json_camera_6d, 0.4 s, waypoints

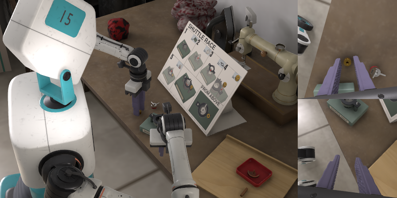R 68 181 1479, 0 42 91, 100 0 0, 37. L -41 45 1786, 0 77 63, 48 -56 68, 30. Camera 1189, 0 -77 -63
{"right": {"position": [0.068, 0.181, 1.479], "rotation": [-0.003, -0.907, 0.422, 1.000, -0.001, 0.004], "gripper": 0.037}, "left": {"position": [-0.041, 0.045, 1.786], "rotation": [-0.878, -0.305, 0.370, 0.479, -0.556, 0.679], "gripper": 0.030}}

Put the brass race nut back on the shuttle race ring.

{"right": {"position": [0.067, 0.181, 1.479], "rotation": [-0.005, -0.908, 0.419, 1.000, -0.003, 0.005], "gripper": 0.037}, "left": {"position": [-0.041, 0.049, 1.790], "rotation": [-0.880, -0.300, 0.368, 0.474, -0.559, 0.680], "gripper": 0.000}}
